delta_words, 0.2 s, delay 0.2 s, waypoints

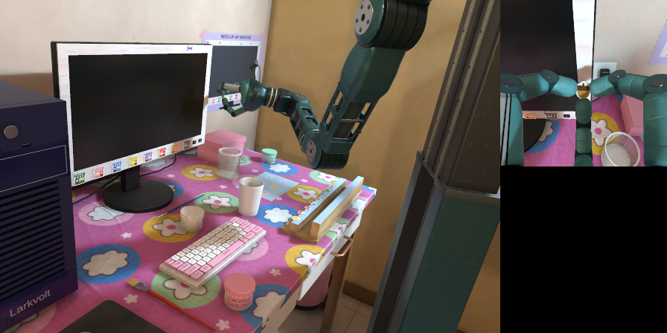R -64 236 1217, -85 18 50, 51 51 69, 17, tips 0 -17 136, 14 8 136, -15 8 136. Base. Camera 548, 4 36 93, 99 -11 0

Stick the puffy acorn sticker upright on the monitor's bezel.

R left 42 up 32 away 28 tipaway 6 cw 2 tipleft 9 close 15t500502499i497498498m503498498 B501500500
